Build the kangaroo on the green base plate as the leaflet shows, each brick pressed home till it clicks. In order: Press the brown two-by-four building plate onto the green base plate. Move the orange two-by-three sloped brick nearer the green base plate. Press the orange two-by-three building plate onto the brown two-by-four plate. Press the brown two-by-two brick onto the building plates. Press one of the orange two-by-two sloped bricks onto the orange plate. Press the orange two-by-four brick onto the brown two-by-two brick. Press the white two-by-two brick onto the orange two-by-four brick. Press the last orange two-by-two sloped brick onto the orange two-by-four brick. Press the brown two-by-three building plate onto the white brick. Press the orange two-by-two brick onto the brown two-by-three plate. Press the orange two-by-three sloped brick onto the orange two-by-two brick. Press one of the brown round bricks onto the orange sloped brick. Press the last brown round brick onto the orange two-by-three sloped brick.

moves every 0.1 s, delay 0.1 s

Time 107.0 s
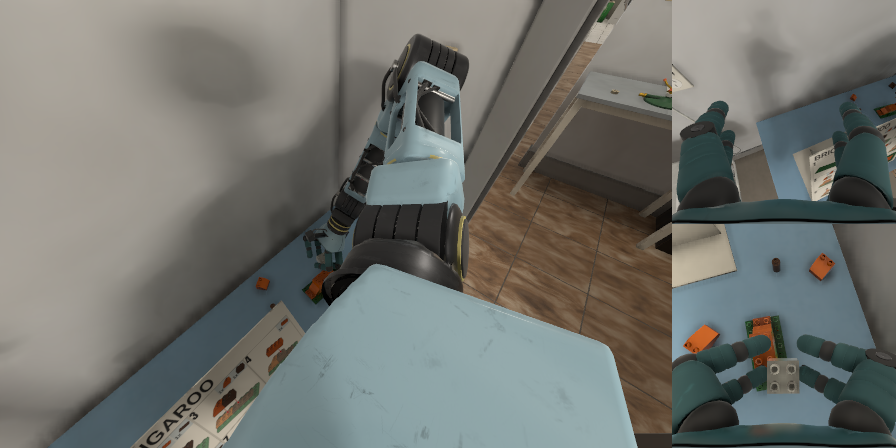C551 R491662340459585468437499578022t519481609i519519609m481520610r481478611e536542351 L395574212463558573589499547111t519566631i519434631m481434631r481566631e443608144 E433550

R509515485499489500500m500493495r500509495
R505511493
Rr500510495
Rm500492495r500510494
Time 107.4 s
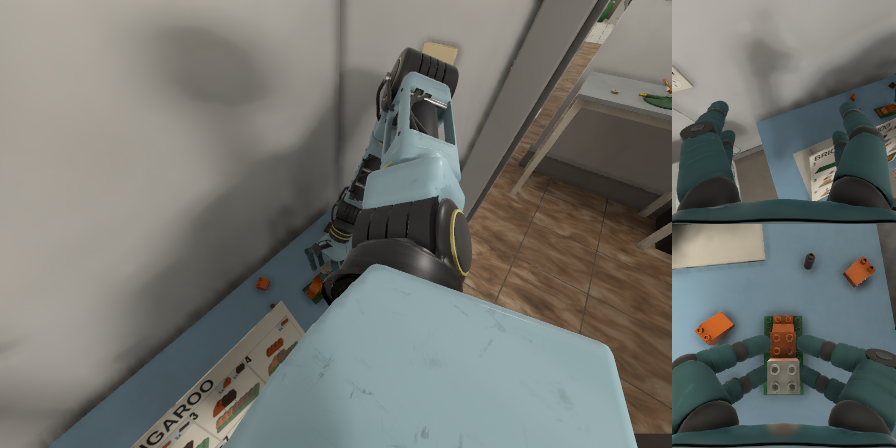C551 R493666336462585463430500571022t519481609i519519609m481521610r481478610e536546352 L395574212463558573589499546111t519566631i519434631m481434631r481566631e443608144 E433550

hold
Rr500510494
R501500499m500491495r500510494
R501501499499500500500r500511494
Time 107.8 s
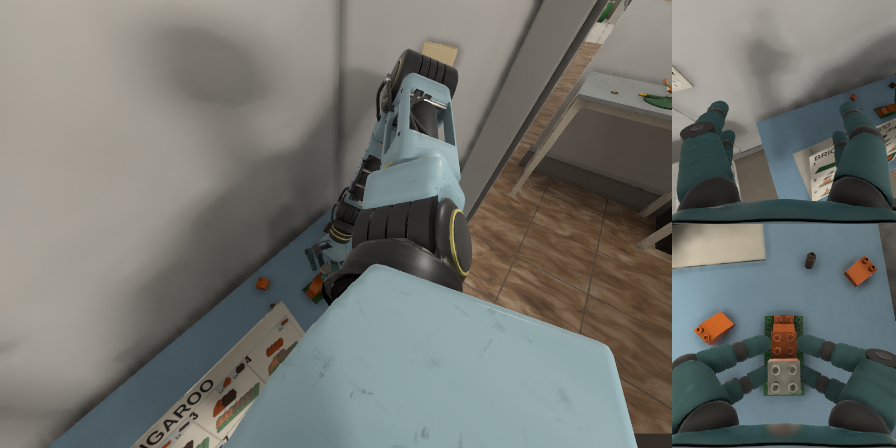C551 R493666336462585463430500571022t519481609i519519609m481521610r481479610e536547352 L395574212463558573589499546111t519566631i519434631m481434631r481566631e443608144 E433550

R501503499499501500500m500490494
R500504500499501500500
R500504500r500512494
R500504499
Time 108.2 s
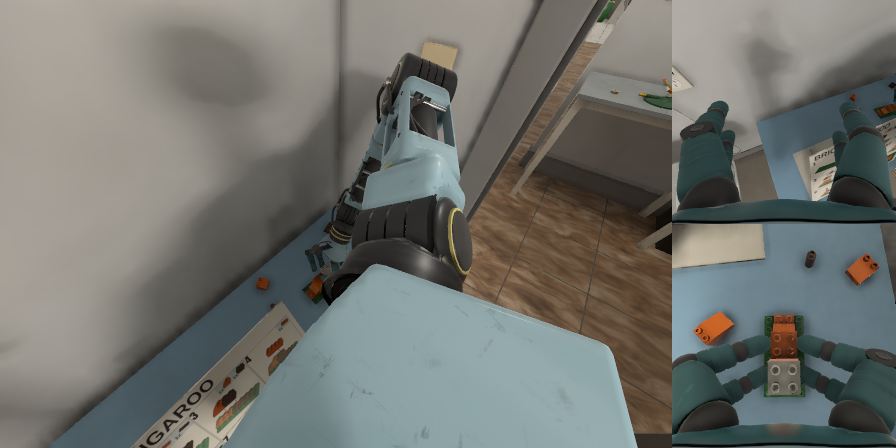C551 R493668336462584462431501572022t519481609i519519609m481521609r481479610e536548352 L395574212463558573589499546111t519566631i519434631m481434631r481566631e443608144 E433550

R500506499m500490494r500512493
R500508499m500489494
R500509499r500512493
Rr500513494
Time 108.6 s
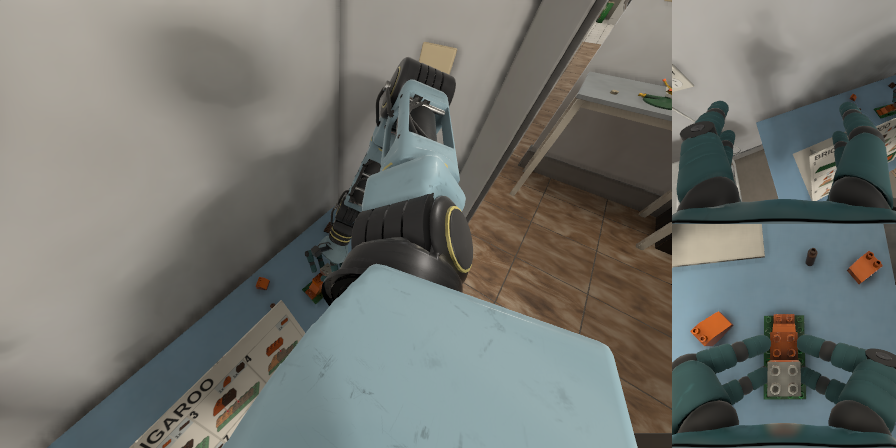C551 R492669336462585463431501572022t519481609i519519609m481521608r481479608e536550353 L394574212463558573589499546111t519566631i519434631m481434631r481566631e443608144 E433550

hold
Rm500488496
hold
Rm500488497r500514495
Rt500494500i500506500m500493498r500509496
R500503499t500492503i500508503m500496502r500506501
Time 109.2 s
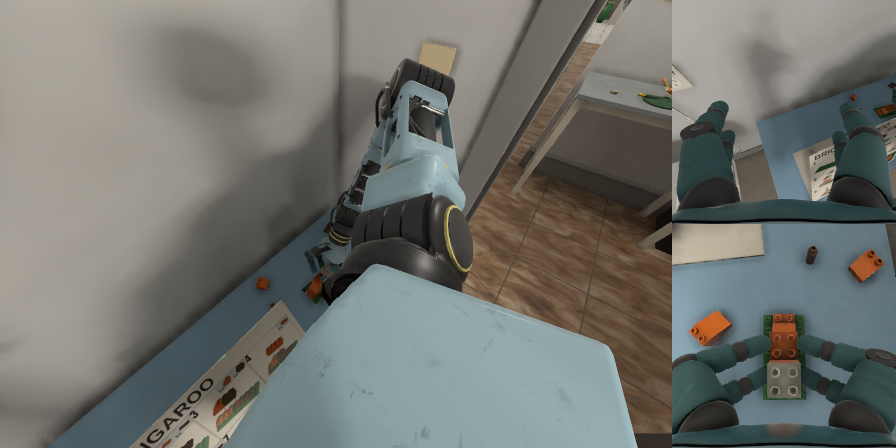C551 R492669337462585463431501572022t519481609i519519609m481521608r481479608e536550353 L394574212463558573589499546111t519566631i519434631m481434631r481566631e443608145 E433550

R500500499500500500500m500497502r500505501
R500499499i500504502m500497503r500504502
Rt500499500m500498501r500503501
Rm500499501r500502501
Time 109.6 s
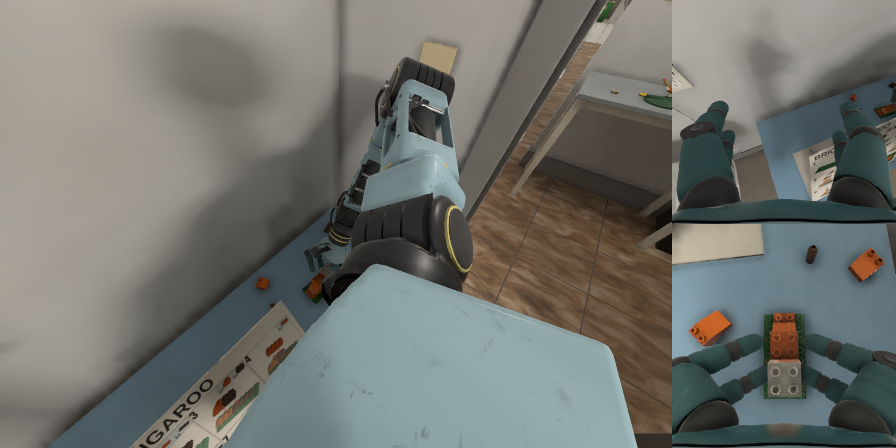C551 R493669336463585464431501572037t519473612i519526611m481522611r481479611e536549352 L394574212463558573589499546111t519566631i519434631m481434631r481566631e443608144 E433550

Rm500500501r500501501
Rm500501500r500500501
Rm500501500r500499500
R501500499m500502500r500498500
Rm500502500r500497500
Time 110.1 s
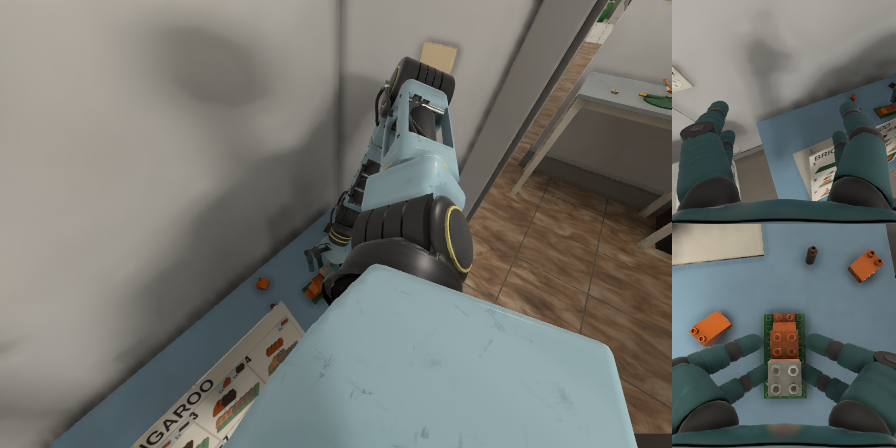C551 R493669336463585463431501572037t519473611i519527611m481524612r481477612e536549352 L395574212463558573589499546111t519566631i519434631m481434631r481566631e443608144 E433550

Rm500502500r500497500
Rm500502500r500497500
hold
hold
R500494499
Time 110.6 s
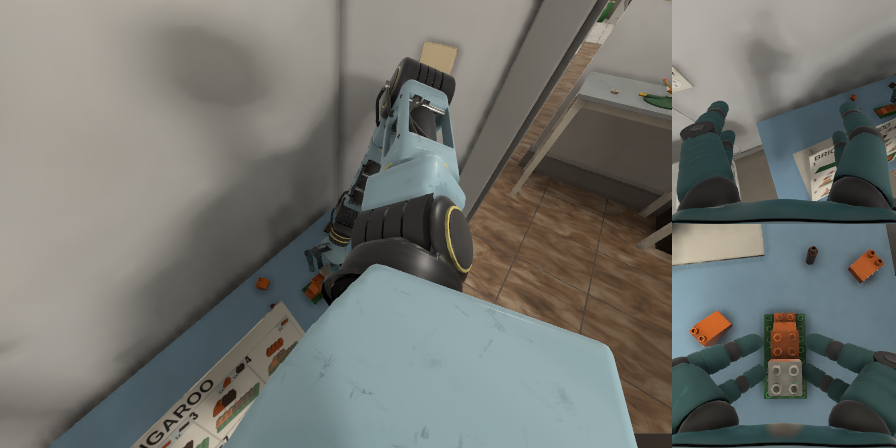C551 R493669336462585463431501572037t519473611i519527611m481526612r481474612e536549352 L395574212463558573589499546111t519566631i519434631m481434631r481566631e443608144 E433550

R499487499
R495477497500504501500
R488473495500508501500
R476479491499516502500
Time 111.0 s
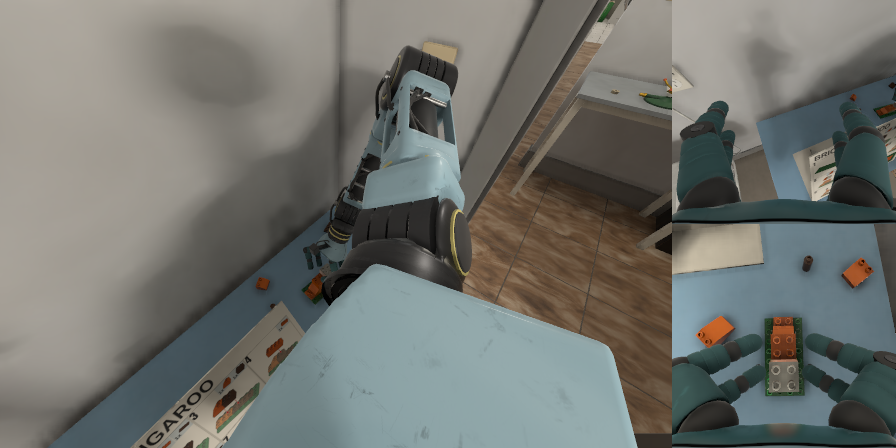C551 R491663335460585465434500575037t519473611i519527611m481527612r481473612e536543351 L395574212463558573589499546111t519566631i519434631m481434631r481566631e443608144 E433550

R464489489498522502500
R452498490498529503500
R443503492499534502500
R438505496500536502500
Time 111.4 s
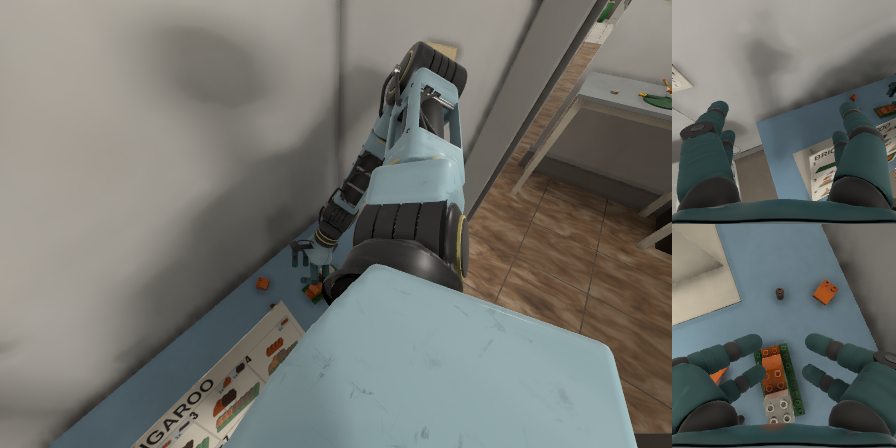C551 R475661332449583477460501592038t519473611i519527612m481527612r481473612e539548351 L395574212463558573589499546111t519566631i519434631m481434631r481566631e443608144 E433550

R439506504502535500500
R442510510502532499500e537606472
R445515512500528497500e519614461
R448521508499522498500e492598462
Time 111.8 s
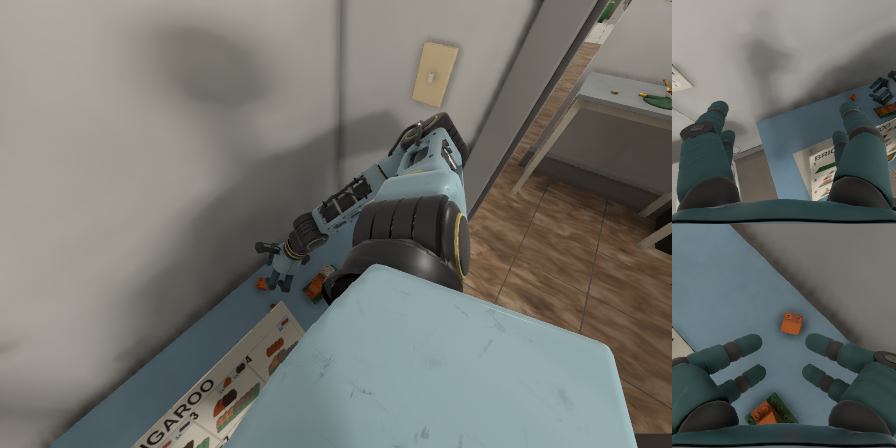C551 R454664336446584499498499600038t519473611i519527612m481527612r481473612e550579344 L395574212463558573589499546111t519566631i519434631m481434631r481566631e443608144 E433550

R454524505499517499500
R467523503501512500500
R480518502501508500500
R491512501
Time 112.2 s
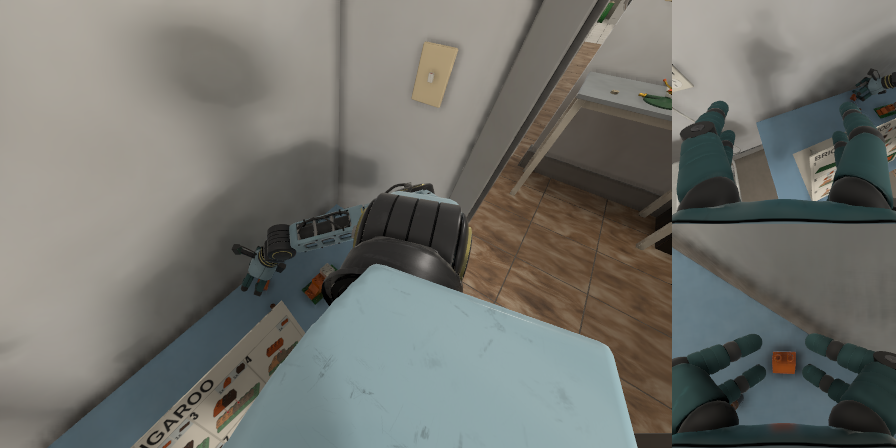C551 R442672338448585507514501599038t519473611i519527611m481527612r481473612e543600335 L395574212463558573589499547111t519566631i519434631m481434631r481566631e443608144 E433550

hold
hold
hold
hold
R501504499
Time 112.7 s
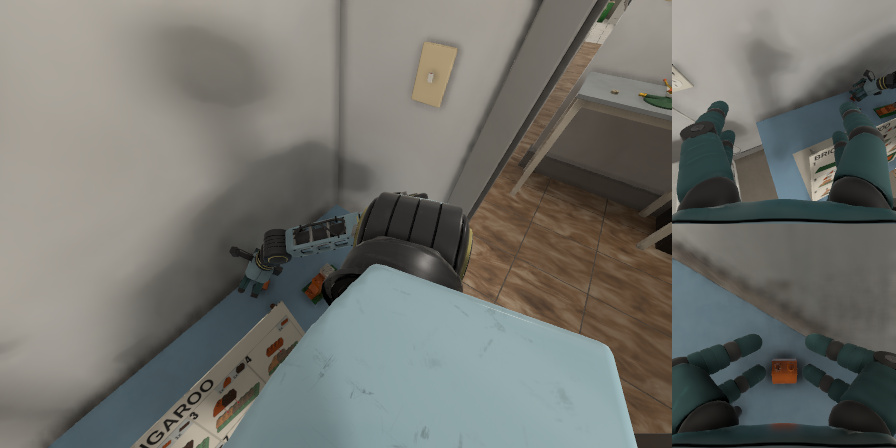C551 R440674338448585508516500599038t519473611i519527611m481527612r481473612e542602334 L395574212463558573589499546111t519566631i519434631m481434631r481566631e443608144 E433550

R501509499
R501514499
R501516500
R501515500
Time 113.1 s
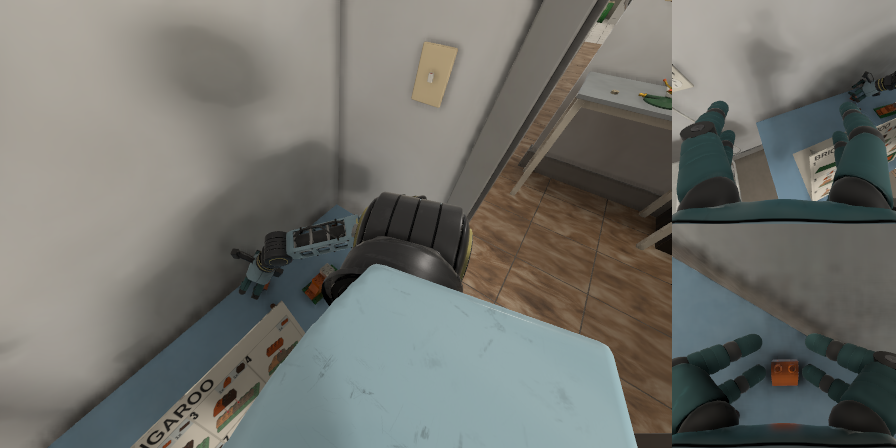C551 R440677338448585508516500599038t519473611i519527611m481527612r481473612e541604333 L395574212463558573589499546111t519566631i519434631m481434631r481566631e443608144 E433550

R501512500
hold
hold
hold
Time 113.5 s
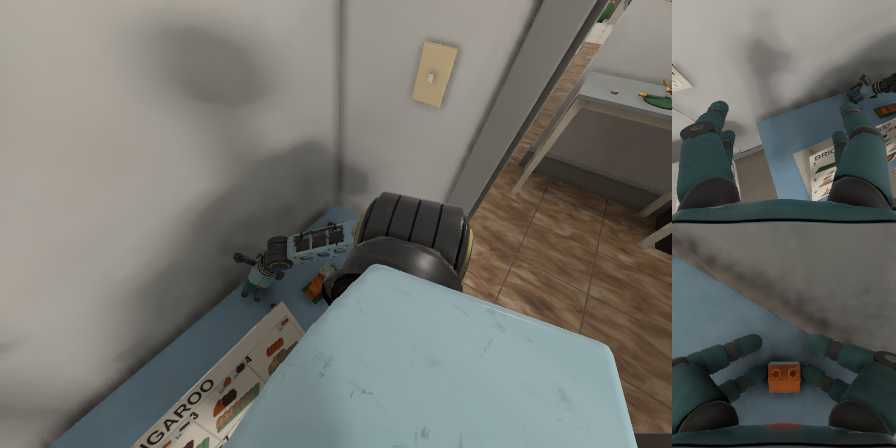C551 R440681338448585508516500599038t519473611i519527611m481527612r481473612e540605331 L395574212463558573589499546111t519566631i519434631m481434631r481566631e443608144 E433550

hold
Rt500503498i500493498m500493497r500507497
hold
Ri500498498
Rt500503499i500497499m500500499r500501499
